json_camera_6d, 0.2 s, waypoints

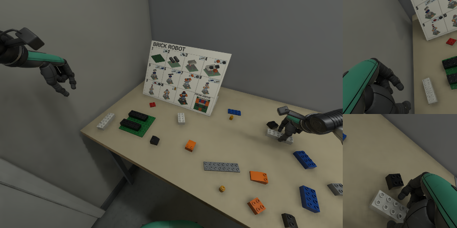R 474 87 565, -2 71 71, 49 -61 62, 28, tips 15 17 124, 15 76 125, 6 44 74, -10 40 66, -21 39 59. L -331 -82 421, 2 70 72, -6 71 -70, 12, tips 15 -28 125, 15 -65 126, 6 -44 74, -9 -40 66, -21 -39 60. Base. Head -2 40. Camera 483, 0 -71 -71
{"right": {"position": [0.474, 0.087, 0.565], "rotation": [-0.871, -0.358, 0.337, 0.491, -0.610, 0.622], "gripper": 0.028, "thumb": [0.015, 0.017, 0.124], "index": [0.015, 0.076, 0.125], "middle": [0.006, 0.044, 0.074], "ring": [-0.010, 0.040, 0.066], "little": [-0.021, 0.039, 0.059]}, "left": {"position": [-0.331, -0.082, 0.421], "rotation": [0.998, 0.033, -0.058, -0.064, 0.715, -0.696], "gripper": 0.012, "thumb": [0.015, -0.028, 0.125], "index": [0.015, -0.065, 0.126], "middle": [0.006, -0.044, 0.074], "ring": [-0.009, -0.040, 0.066], "little": [-0.021, -0.039, 0.060]}, "base": [0.000, 0.000, 0.000], "head": [-0.037, 0.694]}

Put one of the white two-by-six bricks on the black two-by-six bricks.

{"right": {"position": [0.474, 0.093, 0.571], "rotation": [-0.871, -0.357, 0.338, 0.491, -0.610, 0.621], "gripper": 0.028, "thumb": [0.015, 0.017, 0.124], "index": [0.015, 0.076, 0.125], "middle": [0.006, 0.044, 0.075], "ring": [-0.010, 0.040, 0.066], "little": [-0.021, 0.039, 0.059]}, "left": {"position": [-0.331, -0.082, 0.421], "rotation": [0.998, 0.033, -0.058, -0.064, 0.715, -0.696], "gripper": 0.012, "thumb": [0.015, -0.027, 0.125], "index": [0.015, -0.064, 0.126], "middle": [0.006, -0.044, 0.074], "ring": [-0.009, -0.040, 0.066], "little": [-0.021, -0.039, 0.059]}, "base": [0.000, 0.000, 0.000], "head": [-0.037, 0.694]}
